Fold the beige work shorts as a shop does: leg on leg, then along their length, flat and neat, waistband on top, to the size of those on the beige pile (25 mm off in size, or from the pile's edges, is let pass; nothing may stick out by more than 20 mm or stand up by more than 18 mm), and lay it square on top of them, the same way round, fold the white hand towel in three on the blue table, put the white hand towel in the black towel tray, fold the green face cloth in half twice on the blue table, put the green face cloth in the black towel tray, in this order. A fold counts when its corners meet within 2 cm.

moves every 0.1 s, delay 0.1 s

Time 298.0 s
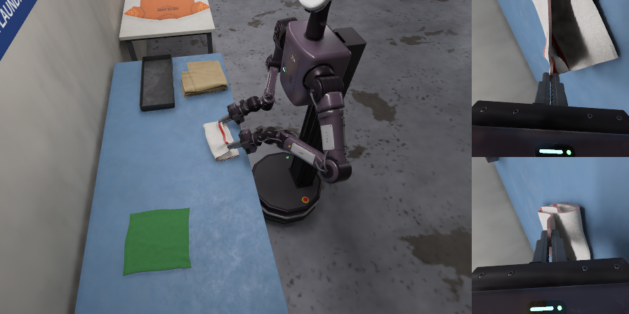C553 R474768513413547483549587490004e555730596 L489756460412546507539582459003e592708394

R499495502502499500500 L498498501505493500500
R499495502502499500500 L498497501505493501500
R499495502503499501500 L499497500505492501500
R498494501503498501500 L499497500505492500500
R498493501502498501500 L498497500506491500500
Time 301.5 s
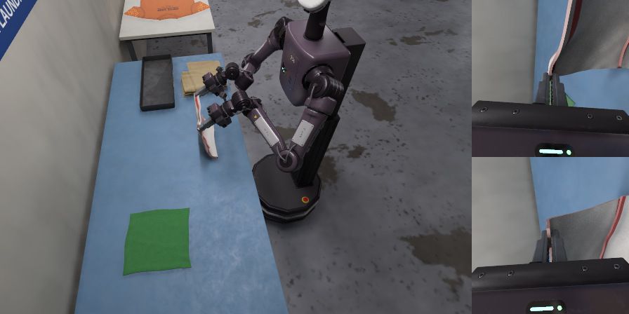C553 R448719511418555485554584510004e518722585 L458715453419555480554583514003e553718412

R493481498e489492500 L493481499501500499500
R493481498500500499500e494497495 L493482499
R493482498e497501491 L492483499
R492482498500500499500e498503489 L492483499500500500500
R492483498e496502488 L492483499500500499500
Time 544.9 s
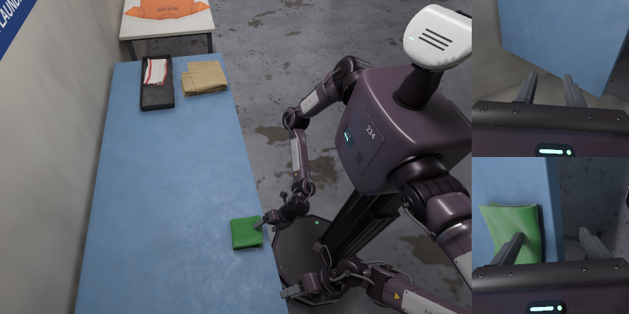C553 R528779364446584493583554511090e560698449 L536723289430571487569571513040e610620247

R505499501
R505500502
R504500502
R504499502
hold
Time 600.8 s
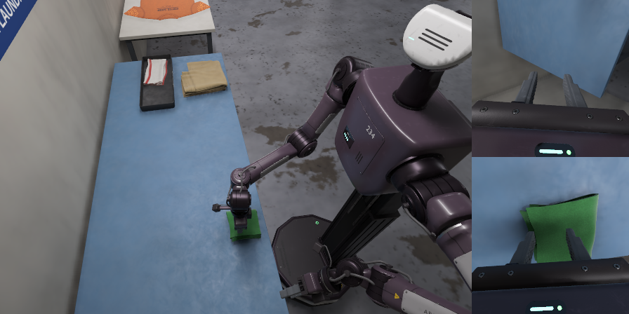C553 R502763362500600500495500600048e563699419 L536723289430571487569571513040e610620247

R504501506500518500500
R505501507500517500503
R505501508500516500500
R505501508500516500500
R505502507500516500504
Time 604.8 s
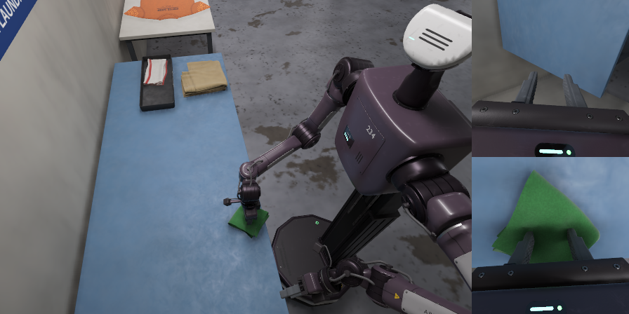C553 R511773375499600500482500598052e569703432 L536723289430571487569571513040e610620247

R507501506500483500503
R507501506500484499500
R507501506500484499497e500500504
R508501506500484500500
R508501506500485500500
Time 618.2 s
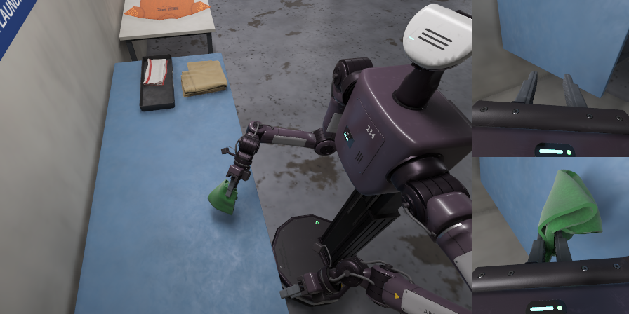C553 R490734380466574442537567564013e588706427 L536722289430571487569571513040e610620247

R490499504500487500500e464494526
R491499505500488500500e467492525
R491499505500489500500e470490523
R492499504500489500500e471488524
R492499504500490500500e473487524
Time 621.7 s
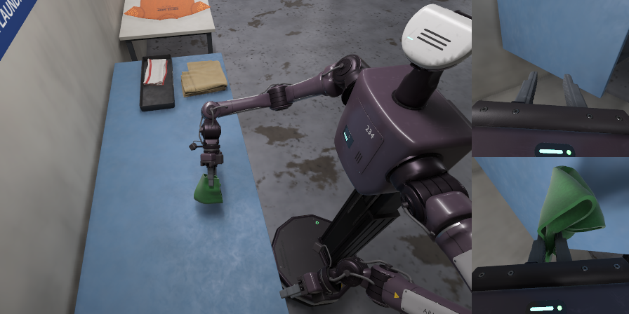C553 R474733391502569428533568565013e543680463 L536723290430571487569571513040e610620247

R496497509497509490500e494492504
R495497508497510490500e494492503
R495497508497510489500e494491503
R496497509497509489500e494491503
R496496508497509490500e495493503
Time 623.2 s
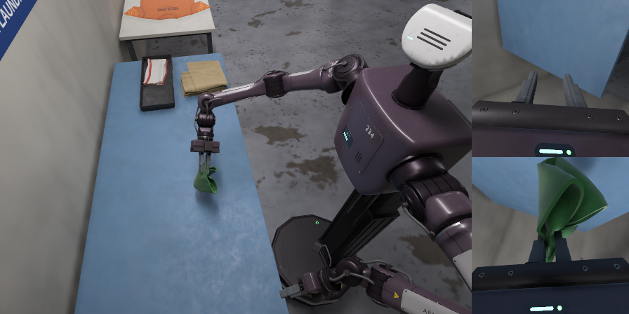C553 R465729403497556417590537522012e539670470 L536722290430571487569571513040e610620247

R498498505498506494500
R498498505498505495500
R500499503499504495500
R500498502499503497500
R501499502499502498500
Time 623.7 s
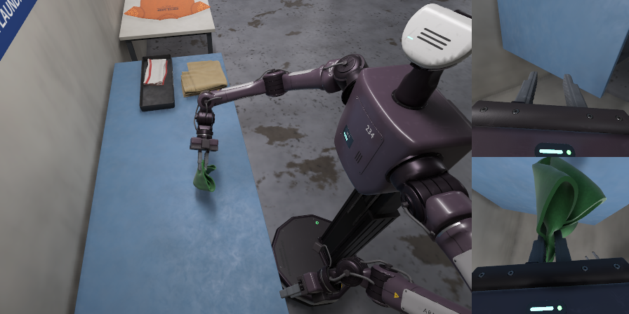C553 R463728406495553416596527511012e538669470 L536722290430571487569571513040e610620247

R501499501
hold
hold
hold
hold
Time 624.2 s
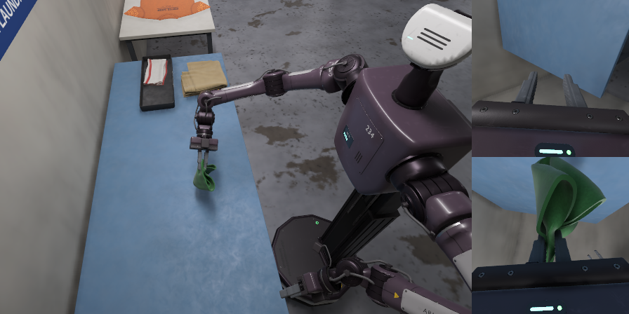C553 R463728406494553415596526510011e538669470 L536723290430571487569571513040e610620247

R502499500
hold
hold
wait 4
B500498500
B501495501
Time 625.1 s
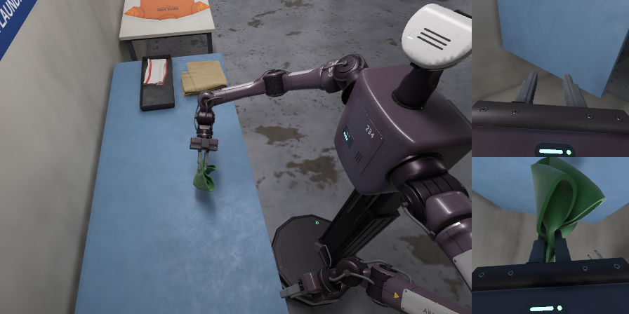C553 R463728406494553415596526510011e539669470 L536723290430571487569571513040e610620247

B501490503
B502485504
B502480505
B503476506
B503472507
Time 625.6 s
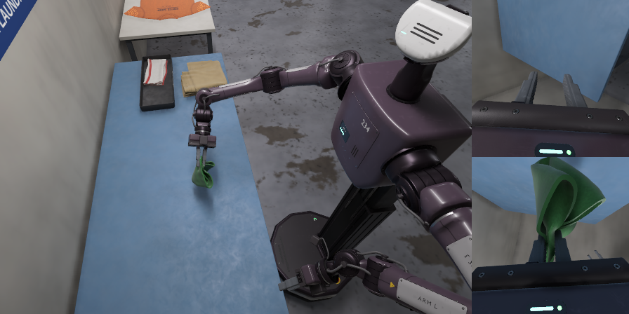C553 R461728411496553415596526511011e536669476 L535723296431571486569571514040e610620254

B504468508
B504464509
R502499501 B504461509
B505457510
B506453512
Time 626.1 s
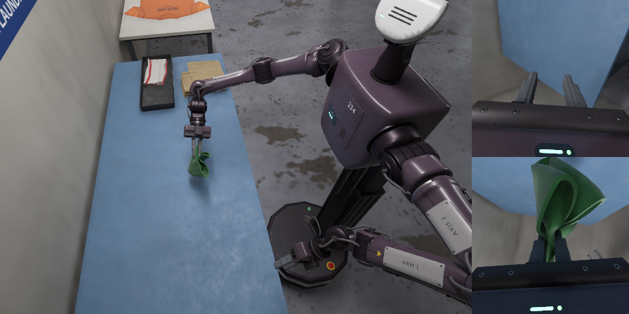C553 R456728423498553415596526514011e528669491 L533723310431571484569571516040e610620271

B506450513
B506447513
B507444514
B508442515
B508439515
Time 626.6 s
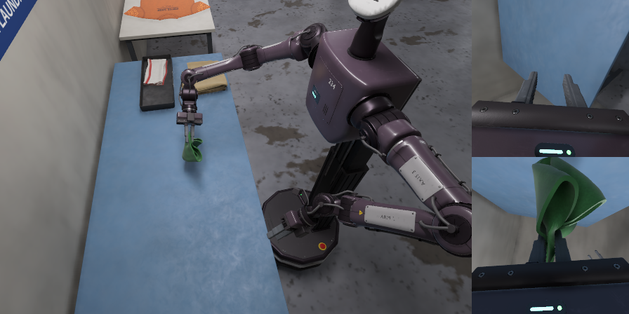C553 R445728445502553415595526519011e515669514 L529723336432571480568571520040e607620299

B507437515
B507436516
B508435516
B509433516
B509432517
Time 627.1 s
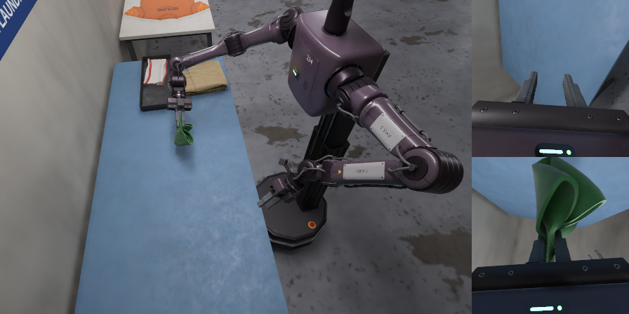C553 R433728466507553415594526524011e498669542 L523722363433571477567571524040e603620332

B509432517
B508432517
B508432517
B509432517
B509433517
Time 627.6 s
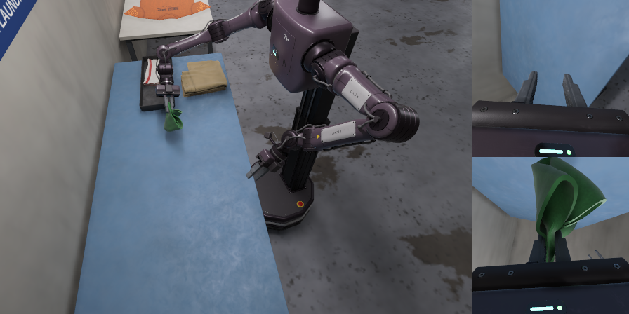C553 R416728493513553416592526530011e477669571 L512722396435571472565571528040e595620368

B508434516
B508435516
B508437516
B507440515
B507441514
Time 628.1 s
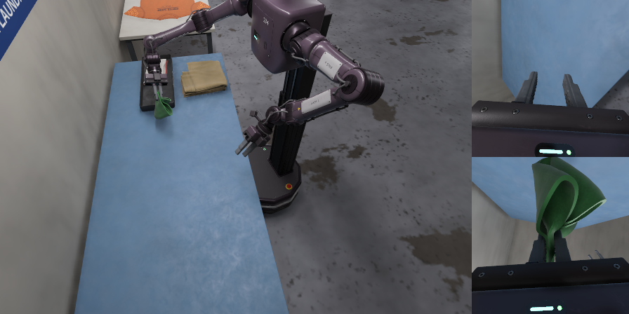C553 R400728513518553417590526536011e455669597 L502722422437571468563571532040e586620402

B507443514
B507446514
B506450513
B506452512
R503498499501499501500 B505456511
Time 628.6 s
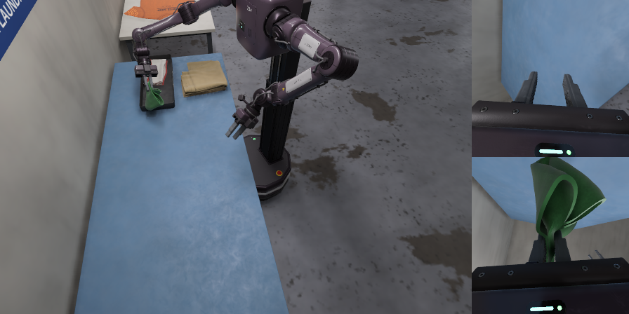C553 R385728532522552418588526540011e435669617 L492722446439571465561571535040e576620430

B505460510
R502499500 B504463509
B504467508
B503471507
B503475506
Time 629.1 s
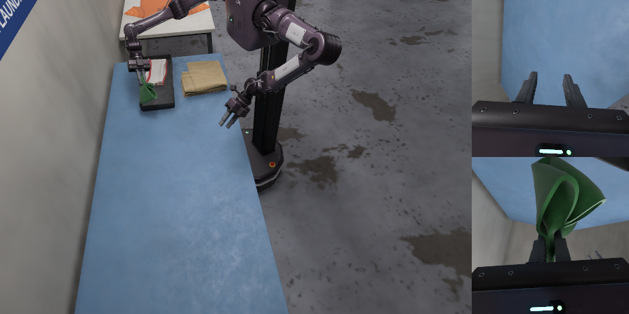C553 R373728545526553419586526544011e421669632 L483722464440571462560571538040e569620450

B502480505
B502484504
B501489503
B501493502
hold
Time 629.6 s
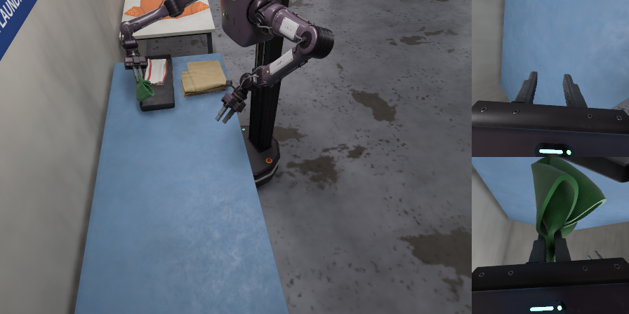C553 R368728550527553420585526546011e413669638 L480722470441571461559571539040e565620459

hold
hold
R502499501500499502500
R501500503500498504500
R501501504500496505500
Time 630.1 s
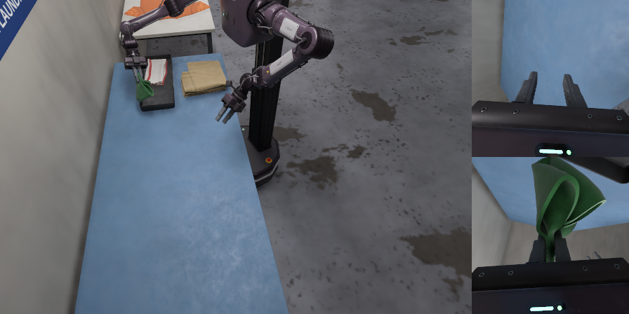C553 R368728550526554420584528546011e413669639 L480723470441571461559571539040e565620460

R501501504500496506500
R501501504500496507500
R502501504500495508500
R501501505499494509500
R501501506499494509500
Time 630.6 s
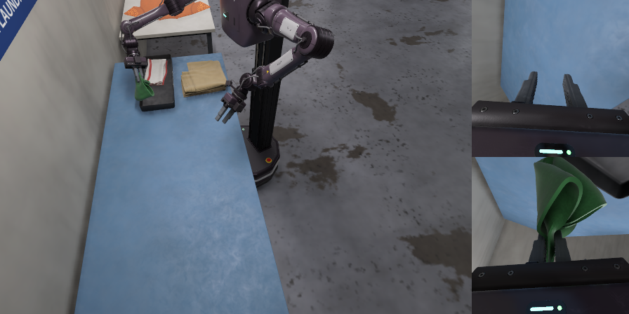C553 R368730552526557422576538553011e413668641 L480722470441571461559571539040e565620460

R501502506500494510500
R501503505500494511500
R501502506499494511500
R501502506499493511500
R501502506500493512500
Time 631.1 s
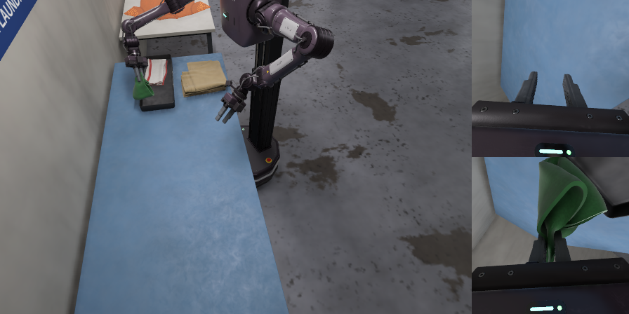C553 R368731555523561424561552560011e413667644 L480722470441571461559571539040e565620460

R500502506500493512500
R500502506500493512500
R500502506499493511500
R501502506499493511500
R501502505500494511500
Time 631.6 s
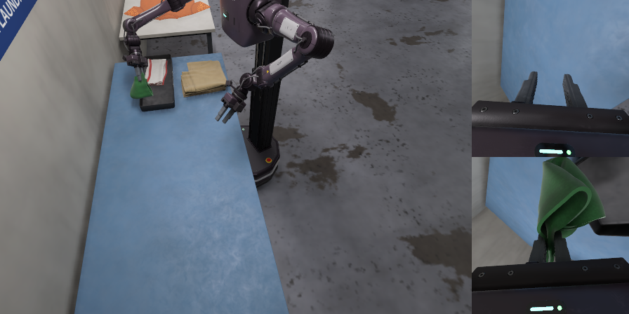C553 R367733558519566427540563567011e414666648 L480722470441571461559571539040e565620460

R500502505500494511500
R501502505499494510500
R501501505499495509500
R500501505500495508500
R500501504500495507500
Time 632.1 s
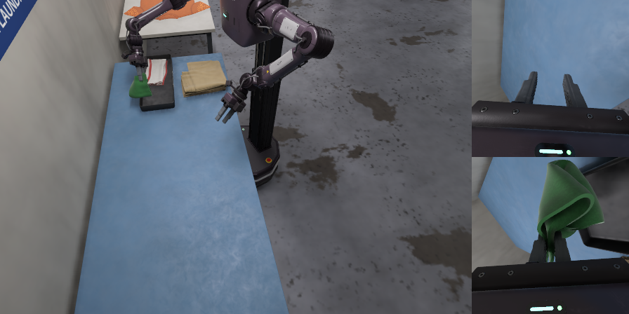C553 R367734560514568428521569570011e415665652 L480722470441571461559571539040e565620460

R501501503500496507500
R501500503500497506500
R500500503500498504500
R501500502500498502500
hold
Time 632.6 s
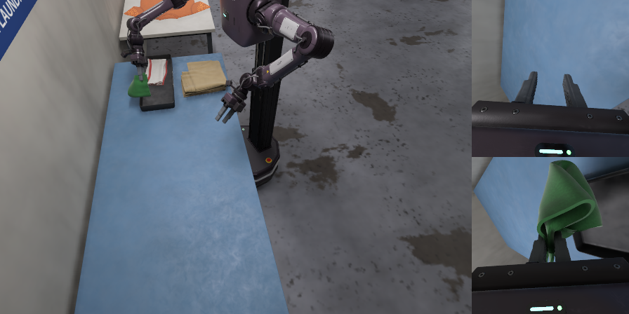C553 R367735561512570429510570571011e416665654 L480722470441571461559571539040e565620460

hold
hold
hold
hold
hold
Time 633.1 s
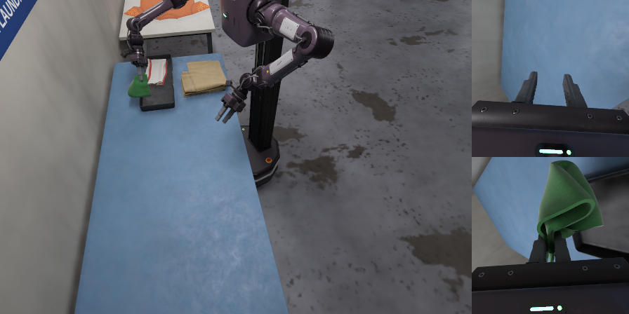C553 R367735561512570429509570571011e416665654 L480722470441571461559571539040e565620460

hold
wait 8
R499501501499500501500
R498503501
R497505502500499501500
R496505502500499502500
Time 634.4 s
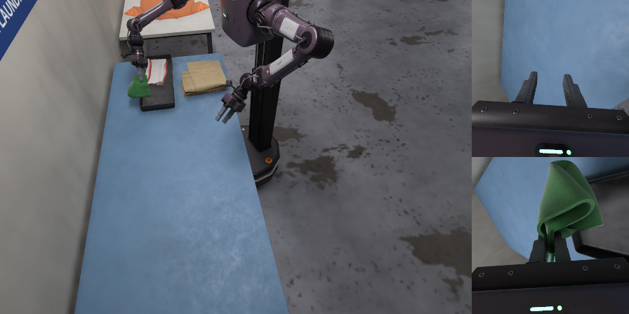C553 R366736561512569429509571570011e416665654 L480722470441571461559571539040e565620460

R496506503500499502500
R497507503500499502500
R497507503499498502500
R498507504
R498507505
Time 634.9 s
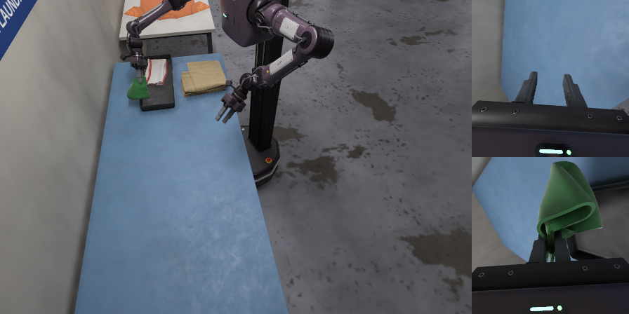C553 R363740563512569429506571570011e415666651 L480722470441571461559571539040e565620460

R499508506
R499508506500499501500
R499509506
R499509506
R500509507500499501500
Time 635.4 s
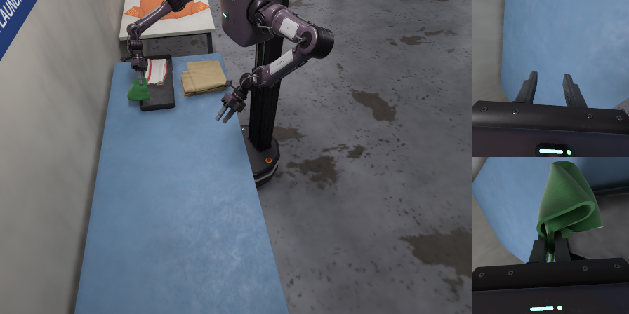C553 R362746566512569429505571570011e415666649 L480722470441571461559571539040e565620460

R500508508
R499508508
R499508507500500501500
R500507507
R500507507500499501500
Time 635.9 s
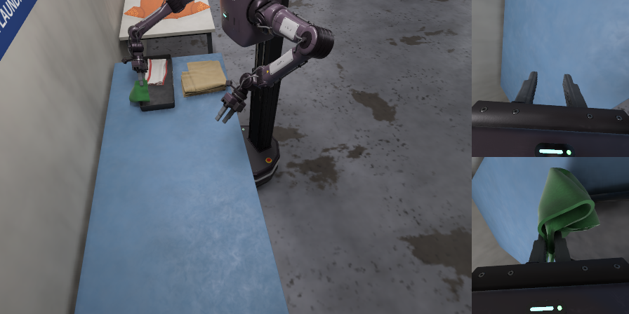C553 R361751569511569429504571570011e415667648 L480722470441571461559571539040e565620460

R500507507
R500506507
R500505507500499501500
R501505506
R501504505
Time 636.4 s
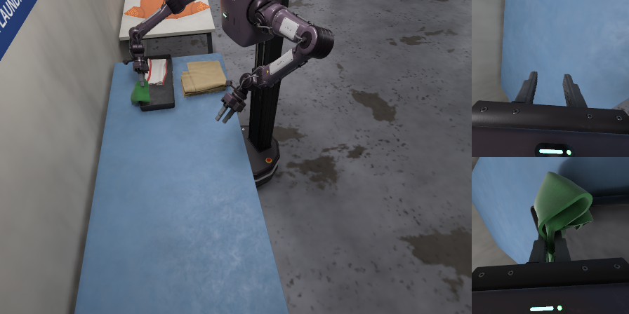C553 R360754573512569429503571570011e414668646 L480722470441571461559571539040e565620460

hold
hold
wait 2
R501501501
R501504501500499501500
R502505501500499502500
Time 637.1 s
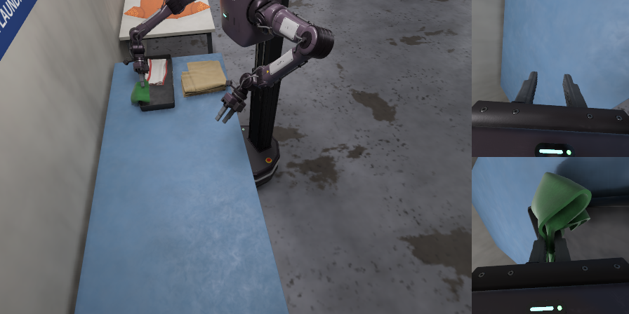C553 R360756574512569429503571570011e414668646 L480722470441571461559571539040e565620460

R502505501500499502500
R502505502500499502500
R503505502500498502500
R503505503
R503504502500499501500
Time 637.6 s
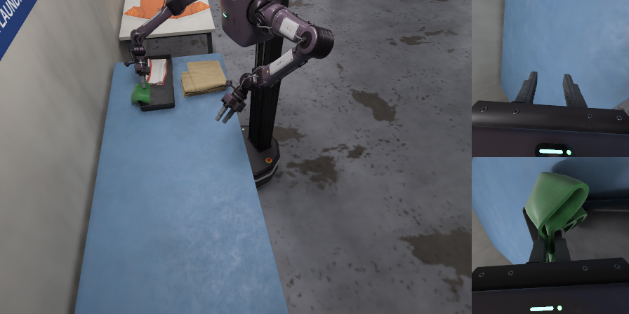C553 R361759574511570429499571570011e415669644 L480722470441571461559571539040e565620460

R504505502501498502500
R504504502
R505503502500499501500
R506503502500499501500
R507503503500498502500
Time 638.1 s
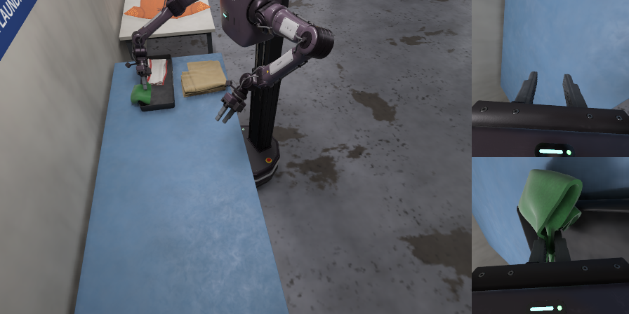C553 R362762575511571430497571571011e415670644 L480722470441571461559571539040e565620460

R508502503
R509502503499499501500
R509502503
R509502503500499501500
R508501503
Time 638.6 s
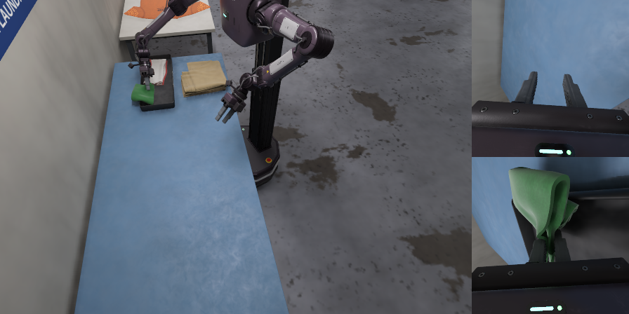C553 R366764576511570430494571570011e417671648 L480722470441571461559571539040e565620460

R507501502500499501500
R507501502500499501500
R507501502
R508501503501499501500
R508501503
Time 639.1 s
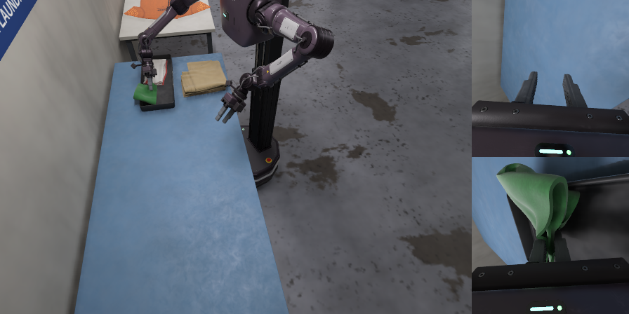C553 R369765577511571430493571570011e419672652 L480722470441571461559571539040e565620460

R507500502500499501500
R507500502500499502500
R506500502
R505500501500499501500
R505500501
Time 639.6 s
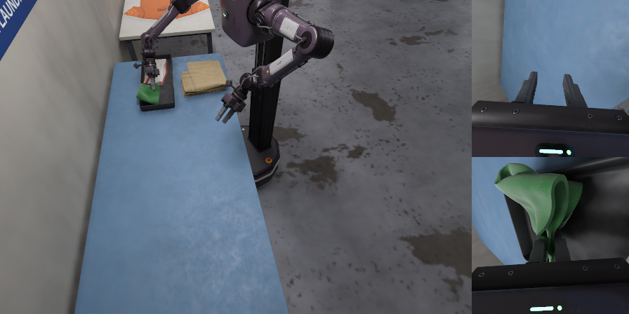C553 R373766579511572431491570571011e421671656 L480722470441571461559571539040e565620460

R504499501
hold
hold
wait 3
R500499500
hold
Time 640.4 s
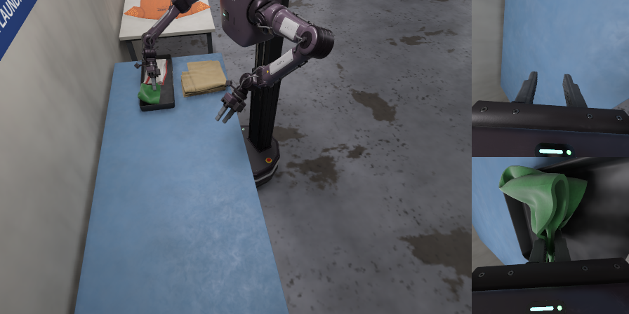C553 R374766579511572431490570571011e421671657 L480722470441571461559571539040e565620460

hold
hold
R504500502
R507501503
R510502504500500500500
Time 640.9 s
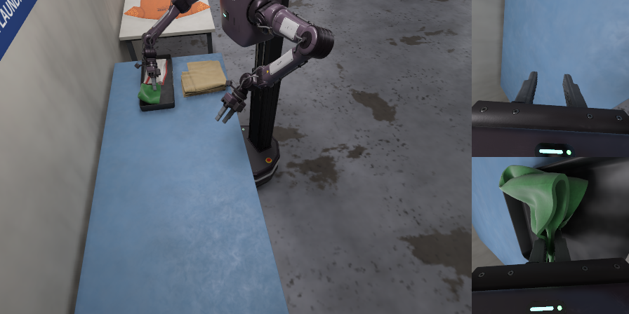C553 R375766579511572431490570571011e422671657 L480723470441571461559571539040e565620460

R512504504
R512505504
R511505504
R510506505500499501500
R510506505500498501500
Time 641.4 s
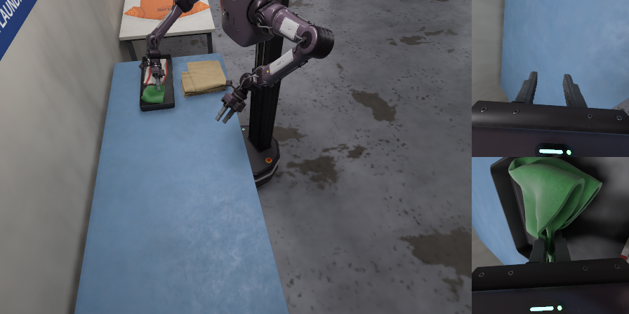C553 R380769581511572431490570571011e424672660 L480722470441571461559571539040e565620460

R508505504500498501500
R506504503
R504503502500499501500
hold
hold
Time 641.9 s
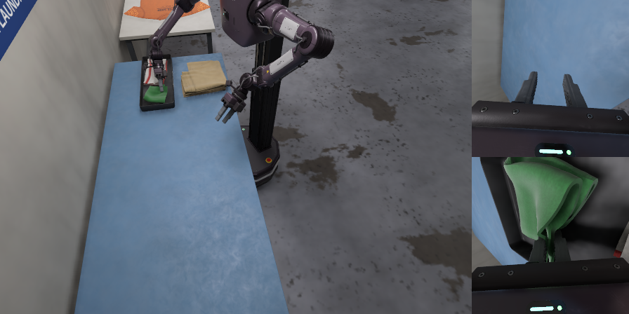C553 R383771583512572431488570571011e426672661 L480722470441571461559571539040e565620460

hold
R501498499500500501507
R502497498500500500512
R502496498
R501496496500500500521
R501496497
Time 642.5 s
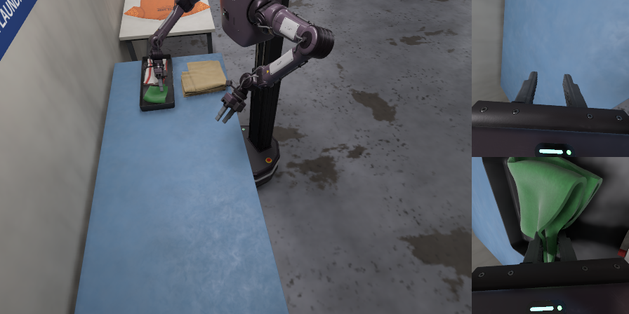C553 R383770582512572431488570571029e426672662 L480722470441571461559571539040e565620460

R501496497
hold
R501499500
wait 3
R501499503501500501500
R500499505
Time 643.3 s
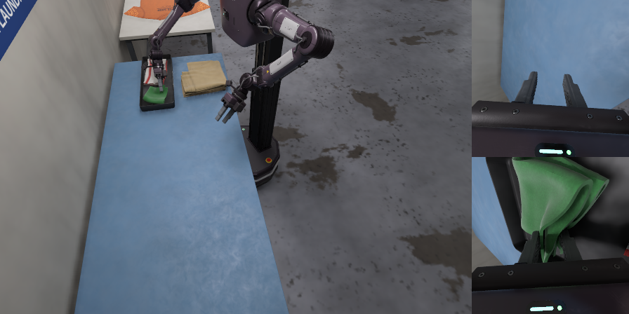C553 R383770580512572431489569571032e425672662 L480722470441571461559571539040e565620460

R499499507
R499498508501500500503
R499498509502500500500
R499497509502500501500
R500497510503500501500
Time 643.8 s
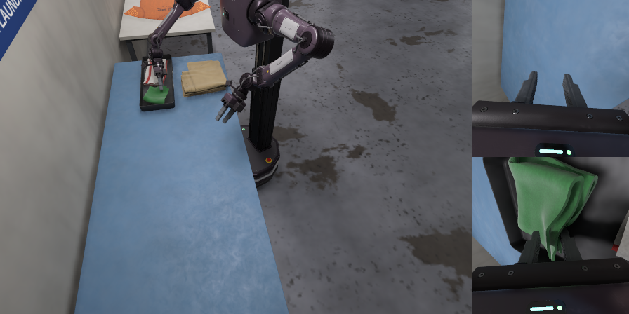C553 R383769584511574433488568573033e426671663 L480722470441571461559571539040e565620460

R500496512504500501500
R499495513504500501500
R498495512504500501500
R499493509506500501500
R500492506507500501500
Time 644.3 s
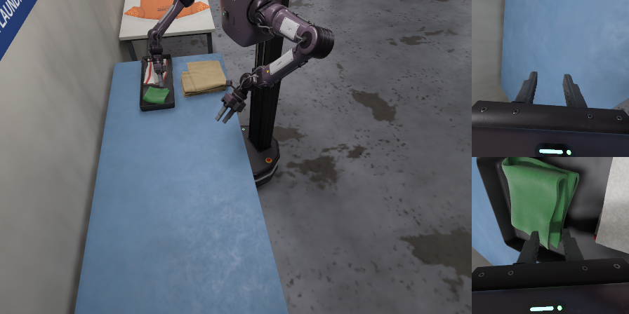C553 R382767590509578439487562577035e426667667 L480722470441571461559571539040e565620460

R500490505507500501500
R501488504508500501500
R502487503508500501500
R503487503508500501500
R502488503509500502500
